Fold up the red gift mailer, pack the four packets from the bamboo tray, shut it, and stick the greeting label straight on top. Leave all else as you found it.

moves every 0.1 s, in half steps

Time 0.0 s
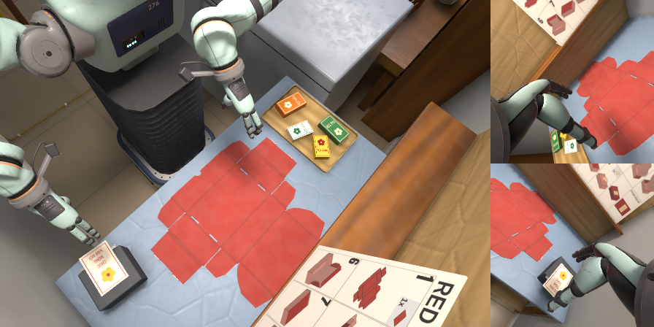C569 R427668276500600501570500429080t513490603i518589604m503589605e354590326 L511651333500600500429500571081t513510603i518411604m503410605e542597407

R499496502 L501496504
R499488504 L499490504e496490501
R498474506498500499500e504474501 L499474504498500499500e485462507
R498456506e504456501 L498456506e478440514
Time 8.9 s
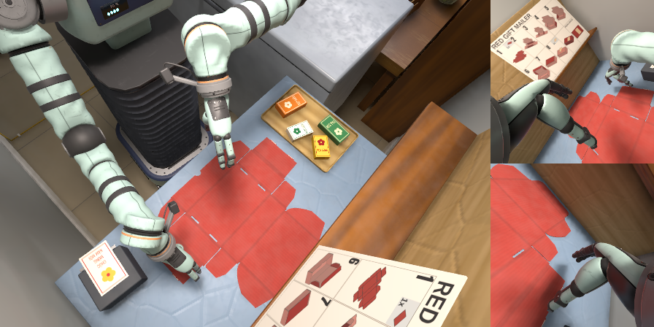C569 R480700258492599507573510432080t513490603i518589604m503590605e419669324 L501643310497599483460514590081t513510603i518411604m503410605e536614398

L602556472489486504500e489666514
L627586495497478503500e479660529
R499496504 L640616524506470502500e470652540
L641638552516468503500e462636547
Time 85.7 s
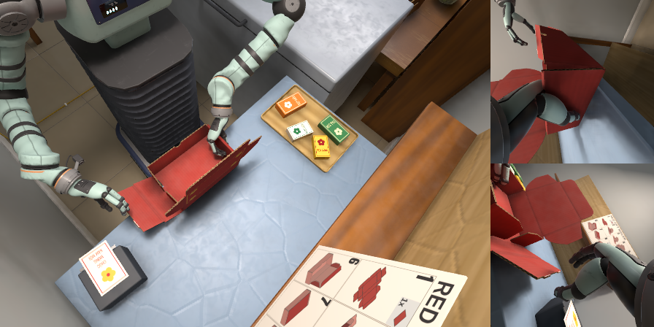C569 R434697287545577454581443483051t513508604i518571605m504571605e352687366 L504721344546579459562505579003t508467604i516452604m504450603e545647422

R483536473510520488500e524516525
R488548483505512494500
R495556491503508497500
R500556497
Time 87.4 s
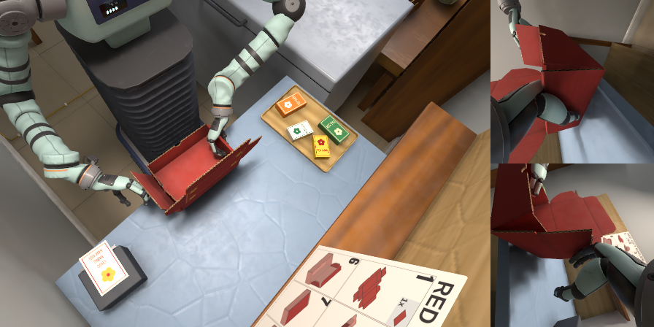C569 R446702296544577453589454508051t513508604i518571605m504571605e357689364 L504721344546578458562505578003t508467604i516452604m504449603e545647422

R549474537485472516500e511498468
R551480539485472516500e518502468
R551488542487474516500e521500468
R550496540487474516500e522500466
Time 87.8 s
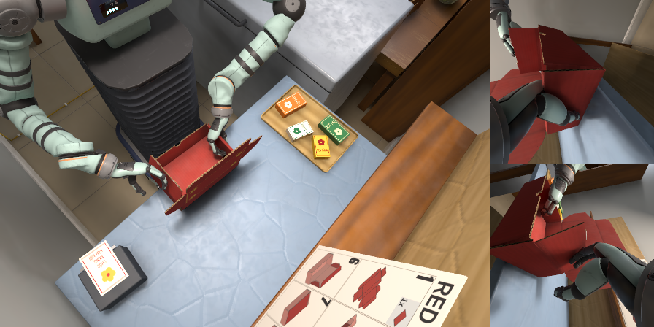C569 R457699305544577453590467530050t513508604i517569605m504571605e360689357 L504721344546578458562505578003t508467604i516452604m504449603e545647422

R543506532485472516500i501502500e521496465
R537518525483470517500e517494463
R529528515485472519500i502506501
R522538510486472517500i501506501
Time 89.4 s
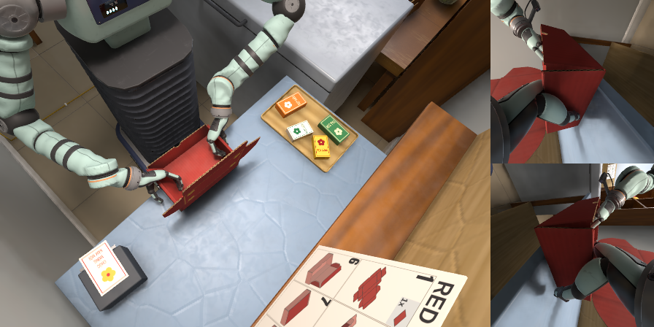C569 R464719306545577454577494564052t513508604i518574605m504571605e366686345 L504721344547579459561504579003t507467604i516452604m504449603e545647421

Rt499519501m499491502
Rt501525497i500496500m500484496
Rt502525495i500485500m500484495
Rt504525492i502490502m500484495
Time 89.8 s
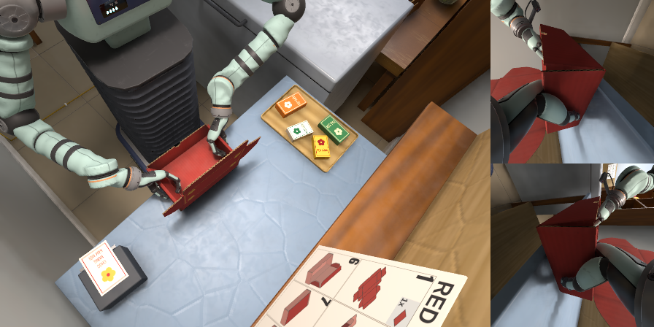C569 R464719305544577454577494564022t512528604i518567606m503559604e366686345 L504721344547578459561505579003t507467604i516452604m504449603e545647421

Rt504526490i501483498m500485494 L506514502
Rt504526490i500483497m501485493
Rt504526489i499483496
Ri499484495
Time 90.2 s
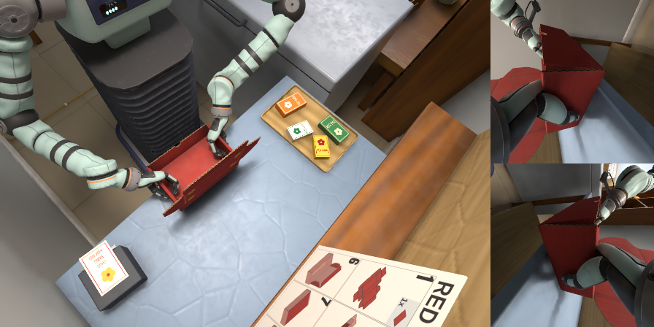C569 R463719305544577453577495564006t513533604i518551604m504551602e366686345 L504721344546578459561505579003t507467604i516452604m504449603e545647422

Rt504526488i499484494
Ri499485493
hold
R503498505
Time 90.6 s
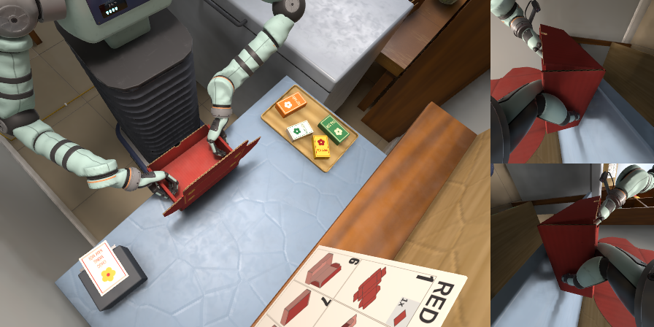C569 R463719305544577453577495564004t513532605i521547603m504550601e366686345 L504721344547578459561505579003t507467604i516452604m504449603e545647422

R503504505t504526488m500492495
R503512505m500490494
R503516505
R503524505m501489494
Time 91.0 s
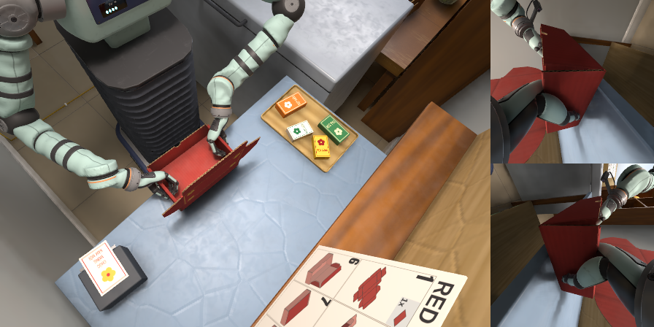C569 R463720305544577453577494563003t512532605i521547603m503549600e366687345 L504721344547578459561505579003t507467604i516452604m504449603e545647421

R505526504
Rt507526488
hold
hold
R503524503t503504499i498500500m498508505
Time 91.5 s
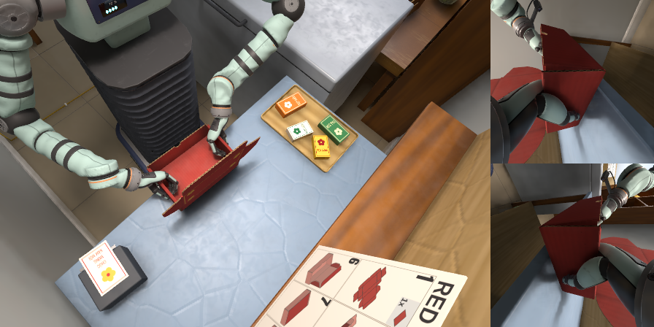C569 R463721305544577454577494563003t510531605i521546603m506548600e366687345 L504721344547578459561505579003t507466604i516452604m504449603e544647421

R503526503t503508498i497504502m498507505
R504526501t504512496i497501501m498505504
Rt504514495i498499500
Rt504514496
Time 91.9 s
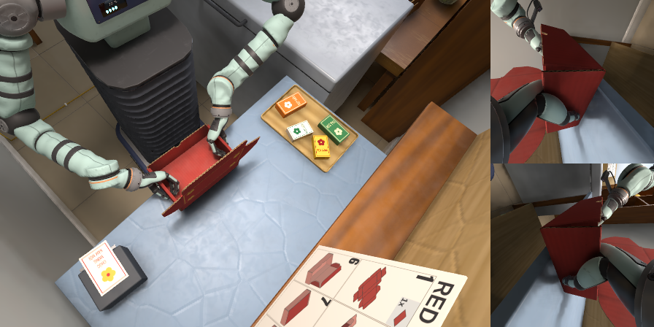C569 R463721306542579455578494563008t509530605i518548604m503554604e366686345 L504721344547578459561505579003t507466604i516452604m504449603e544647421

Rt504512497i500499500
hold
hold
R503510500t504509498
R502500501494498495500t501503499
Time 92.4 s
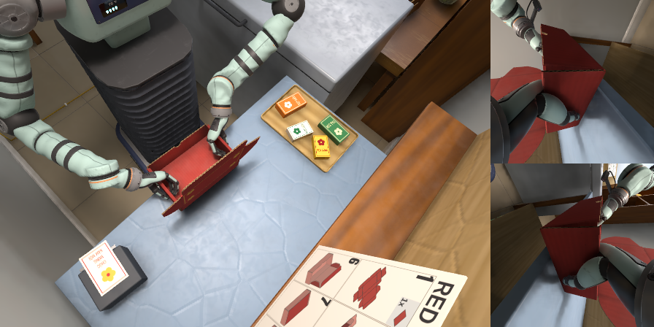C569 R463721306542579455578495563008t509530605i518548604m503553604e366686345 L504721344547579459561505579003t507466604i516452604m504449603e544647421

R500490503494500495500t500499500i500501500m500501500
R496478505497500495500t499498500m500502500
R489456514t499498500i500502500m500503500
R481438523t499497500i500502500m500503500e472490506
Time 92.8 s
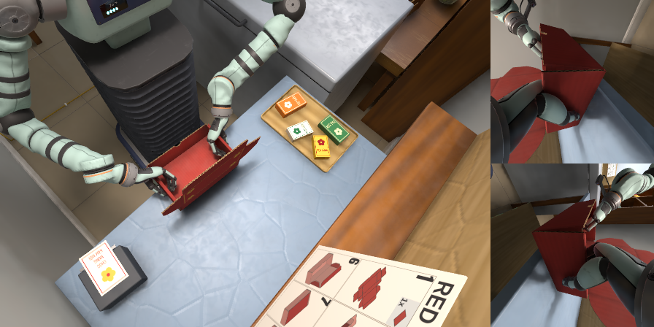C569 R461714308543577453578495563012t509528605i518551604m503556604e363685345 L504721344546578459562505579003t507466604i516452604m504449603e545647422

R483430525t501493500i500506500m500506500e474488500
R489430520501502498500t502487500i500512501m500511501e481488492
R502448510508510496500t503484500i500517501m500516501
R516466500517516495500t503485499i500516500m500515500 L504512501495502496500
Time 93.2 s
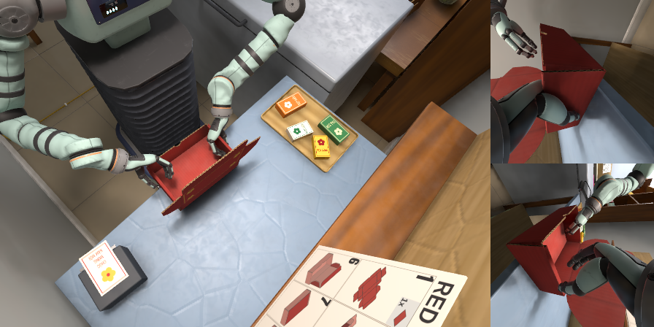C569 R459702311542578454580492560034t510517605i518562605m503566605e359684345 L504721344546578459562505579003t507466604i516452604m504449603e545647422

R526474490522522495500i500510500m500508500 L504506498495510496500
R533476485523526493500m500502500 L507500495495518496500
R535474485523526493500m500498500 L529500493e509486505
R537474486523526493500 L550500492e510486510
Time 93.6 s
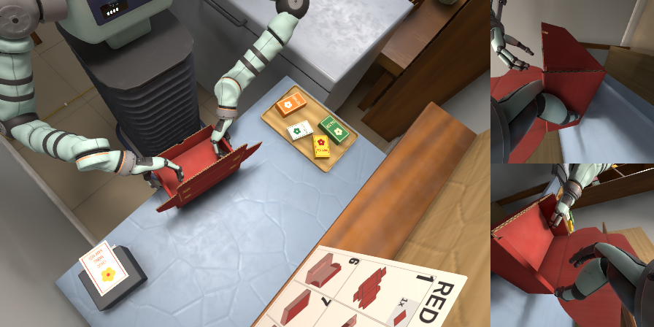C569 R467697307538584462589478539052t512508604i518572605m503573605e367686343 L508721342543578455568505573003t508466604i516452604m504449603e546644422

R537474486523526493500 L562500491497498497500e509490515
R535474485523526493500m500499500 L567502490497496497500e507494516
R535476485525526495500 L567502490497496497500
R535476485525526495500 L567500490497496497500
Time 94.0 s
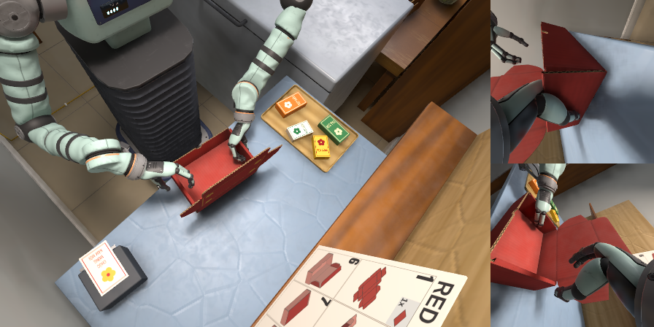C569 R475692304535589472594468515051t512508604i518572605m503572605e377687341 L522721340545578456566505575003t507466604i516452604m504449603e548641424

R537474483523528493500 L566502489497496497500
R537476483523528493500 L566502489497496497500
R535476485523526493500e556504504 L563500489497496497500
R534476484523526493500 L553502492497496497500
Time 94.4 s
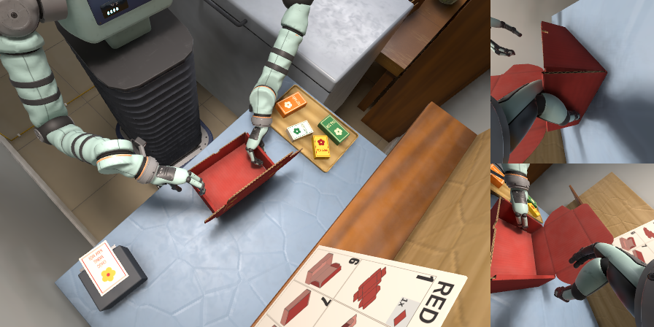C569 R483687300534592482592464489051t512508604i518572605m503572605e389688341 L536721337546578457563506577003t507466604i516452604m504449603e549640426

R534476484523526493500 L531502497
R533478485521524494500
R519484492511516496500 L504502501
hold
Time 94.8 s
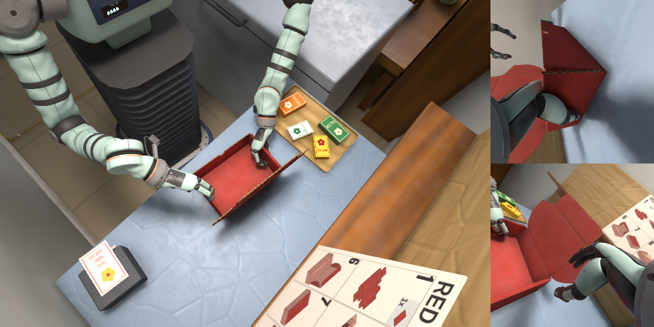C569 R488683298535593489588463471051t512508604i518572605m503572605e398687341 L538721337546578457563505578003t508466604i516452604m504449603e549640427

hold
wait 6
Lt504484494i500509497m500503499
Lt500499500i500501500m500501500
Lt500501500i500499500m500499500
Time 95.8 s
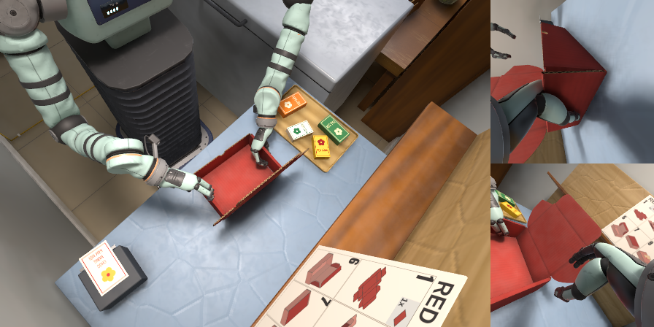C569 R488683298535593488588463471051t512508604i518572605m503572605e398688341 L538721337546578457563505578006t507468604i516451605m504448604e549640427

Lt500501500i500498500m500498500
Lt500501500i500498500m500497500
Lt500502499i500497500m500497500
Lt502513499i500490500m500491501
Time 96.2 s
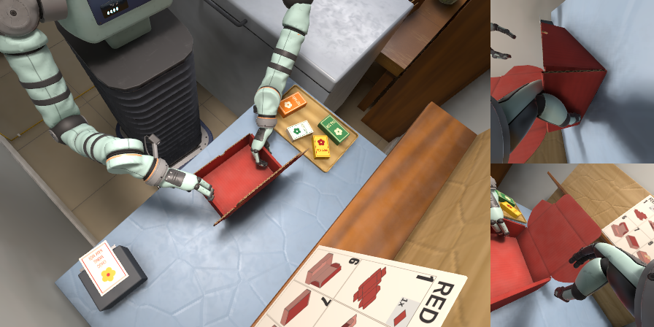C569 R488683298535593488588463471051t512508604i518572605m503572605e398688341 L539721337547577457563505578011t507470604i516448605m504445604e549640427

Lt505521499i501483500m500485501
Lt505522500i501481501m500482502
Lt503519501i501481501m500480501
Lt501517500i501482500m500481500
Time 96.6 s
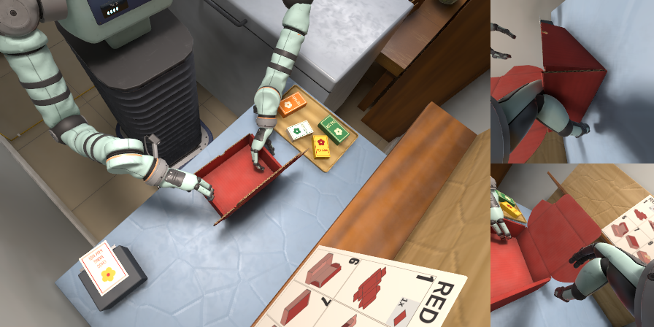C569 R488683298535593488588463471051t512508604i518572605m503572605e398688341 L539721337547577457563505578052t512492604i517428606m504426606e549640427

Lt500511500i501489499m500488499
Li500496500m500496500
Lm500501500
Li500501500m500503500
Lt501500500
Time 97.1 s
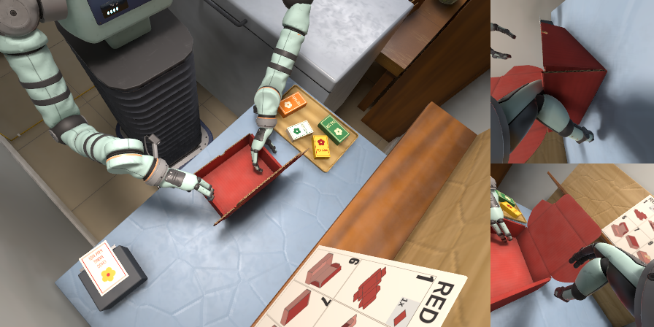C569 R488683298535593488588463471051t512508604i518572605m503572605e398688341 L539721337547577457563505578072t512503604i518419605m504417605e549640427

L495486506
L485460516
L475436521498500499500
L471424526e517432508
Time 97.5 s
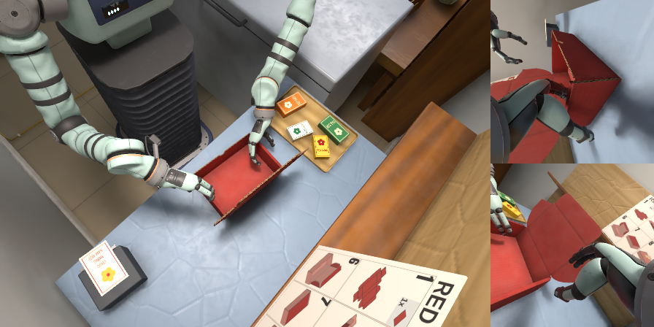C569 R489683298535593488588463471051t512508604i518572605m503572605e398688341 L535711340547577457563505578072t513503604i518419605m504418605e552634429

L476430530500498500500e514436511
L485444531500496503500
R499498502 L491462526500496503500
hold
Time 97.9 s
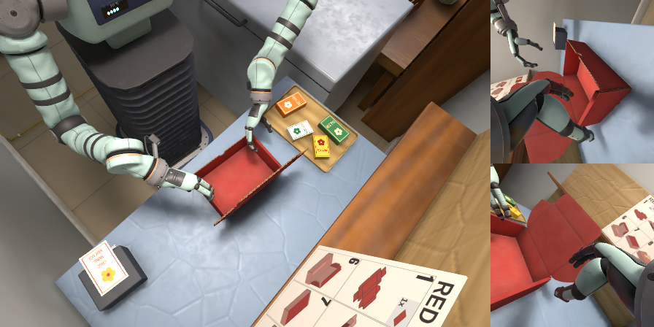C569 R488683298535593488588463471051t512508604i518572605m503572605e398688341 L532701346547577458561506579072t513503604i518419605m504418605e554623433

hold
hold
L499496502
Le501514508
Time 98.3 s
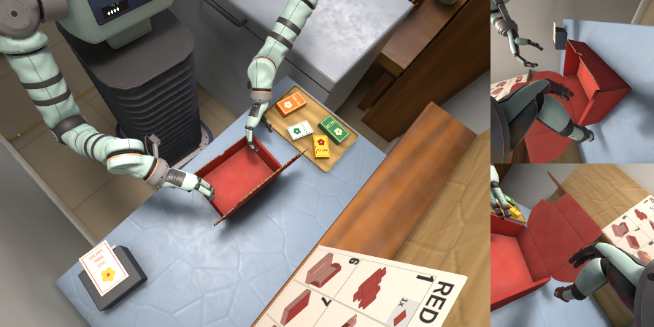C569 R488683298535593488588463471051t512508604i518572605m503572605e398688341 L532701346547577458561506579072t513503604i518419605m504418605e555622433

Le501542527
Le500562541
Le494570542
Le490572541
